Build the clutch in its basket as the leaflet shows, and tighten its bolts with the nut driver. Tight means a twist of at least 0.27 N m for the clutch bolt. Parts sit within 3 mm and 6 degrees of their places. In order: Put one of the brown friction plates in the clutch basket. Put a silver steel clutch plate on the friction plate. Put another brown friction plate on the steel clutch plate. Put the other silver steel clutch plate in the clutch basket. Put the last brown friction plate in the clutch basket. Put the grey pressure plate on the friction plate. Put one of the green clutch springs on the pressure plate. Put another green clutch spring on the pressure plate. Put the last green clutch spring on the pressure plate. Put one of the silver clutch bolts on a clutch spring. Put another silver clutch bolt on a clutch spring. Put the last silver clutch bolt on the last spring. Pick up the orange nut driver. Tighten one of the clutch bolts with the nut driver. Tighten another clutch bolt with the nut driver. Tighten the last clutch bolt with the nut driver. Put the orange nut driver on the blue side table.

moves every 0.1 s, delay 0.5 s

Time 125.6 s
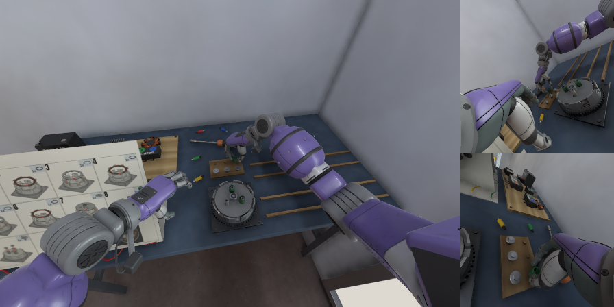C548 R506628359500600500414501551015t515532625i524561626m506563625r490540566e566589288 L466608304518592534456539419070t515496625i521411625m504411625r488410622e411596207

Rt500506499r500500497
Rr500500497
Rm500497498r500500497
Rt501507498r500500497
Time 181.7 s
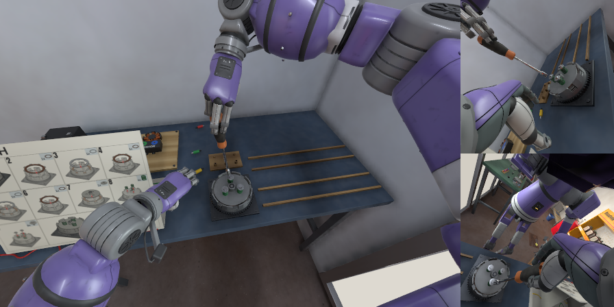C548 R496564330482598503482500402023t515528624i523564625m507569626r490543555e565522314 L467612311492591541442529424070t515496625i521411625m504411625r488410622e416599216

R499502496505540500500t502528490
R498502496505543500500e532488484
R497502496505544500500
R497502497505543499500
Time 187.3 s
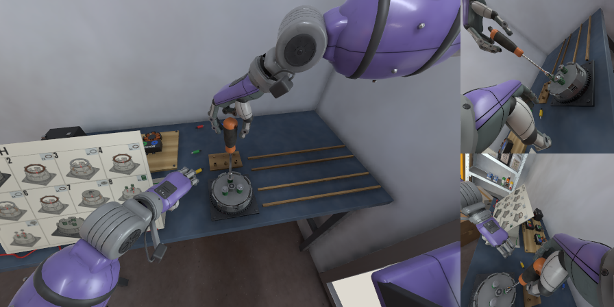C548 R501568329500600500404500526044t515517624i524576626m507577626r490540566e594514299 L467612311492591541442529424070t515496625i521411625m504411625r488410622e416600216

R500501500500450500500e458504518
R500501500500450500500
R500500500501449500500e455494512
R499500500501450499500
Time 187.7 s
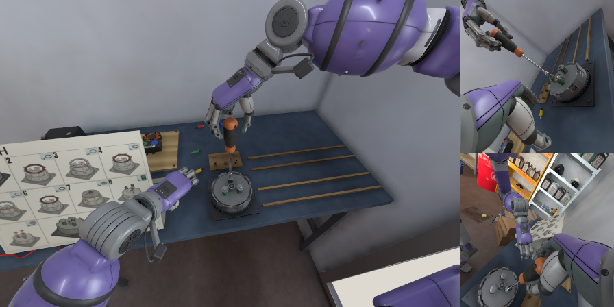C548 R501568329500600500409500458044t515517624i524576626m507577626r490540566e583521307 L467612311492591541442529424070t515496625i521411625m504411625r488410622e416600216

R500500500501456499500
R500501500501473499500e477497503
hold
R501499501501499499500
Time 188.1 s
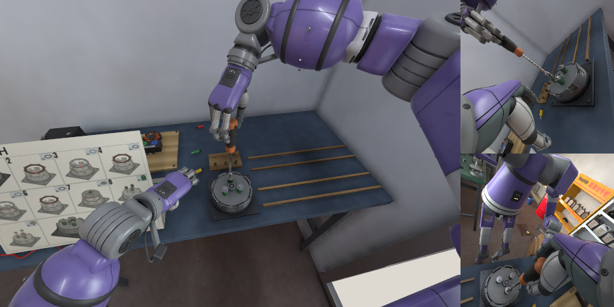C548 R501568329499600499459499409044t515517624i524576626m507577626r490540566e566522314 L467612311492591541442529424070t515496625i521411625m504411625r488410622e416600216

hold
R500500500
Rt500504500i500496500m500495500
R500500500500501500500t500510500i500490500m500490500
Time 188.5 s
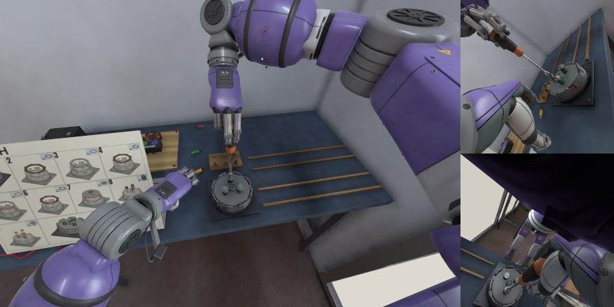C548 R501568329499600499508499400044t515517624i524576626m507577626r490540566e556521315 L467612311492591541442529424070t515496625i521411625m504411625r488410622e416599216

R499500500500502500500t500507499i500497499m500497499
R499500500500504500500t500499500i500499500m500498500
R500500500500506500500t500498500i500496500m500499500
R500500500500510500500t501515497i499491499m499491498r500500499
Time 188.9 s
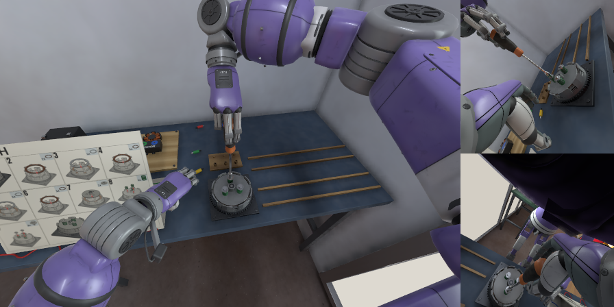C548 R501568329500600500508500400044t515517624i524576626m507577626r490540566e556521315 L467612311492591541442529424070t515496625i521411625m504411625r488410622e416600216

R500500500500518500500t503532490i498484496m499484494r500500497
R500500500500535500500t505541482i497481493m499479491e530499495
R501500500500550500500t505537484r500500497
R501500500500557500500i497480493r500500497e553497484
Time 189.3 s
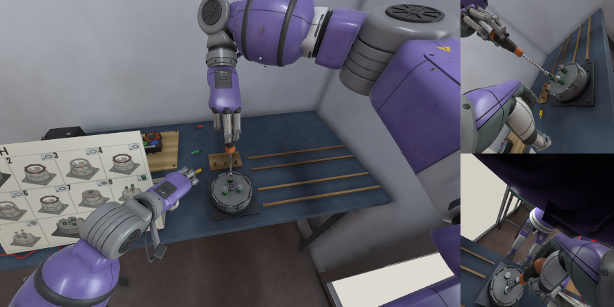C548 R501568329500600500504500400033t515523624i524570625m507571625r490540566e557521315 L467612311492591541442529424070t515496625i521411625m504411625r488410622e416599216

R501500500500560501500t504533487i498481494m500481492
R500500500500560501500t503528489i498485495m500484494r500500497e550493477
R500500500500557501500t503523493i498489497m500487496
R500500500500554500500t502517496i498492498m500490497r500501497e533482477
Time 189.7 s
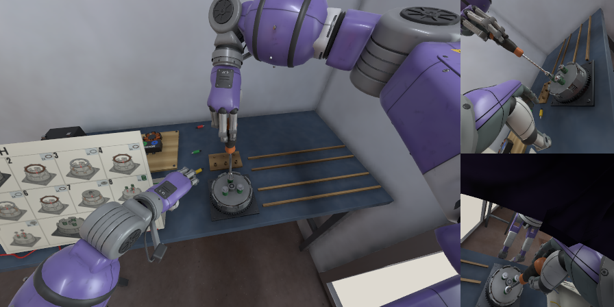C548 R501568329501600500468500405024t515528624i523566625m506568625r490540563e567521313 L467612311492591541442529424070t515496625i521411625m504411625r488410622e416600216

R500500500500552501500t502511497i499494498m500492497
R500500499500548501500t502508498i499496499m500494498r500501498e516474482
R500500499500544501500t502508498i499497499m500495498r500501499
R500500499500542500500t502512498i499495499m500493498r500502499
